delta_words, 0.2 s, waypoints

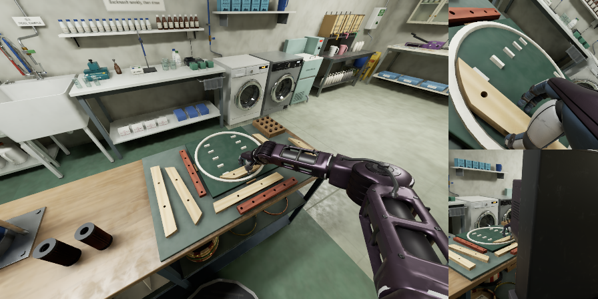R 97 529 443, 1 100 0, -46 1 89, 41, tips 13 12 105, 20 66 106, 5 66 105, -9 36 47, -18 35 43. Base. Head 6 43. Camera 583, 0 68 73, 100 0 0

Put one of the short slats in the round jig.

R right 1 up 25 near 13 open 3t500499500i500502500m500502500r500499502l500499502 B500500500
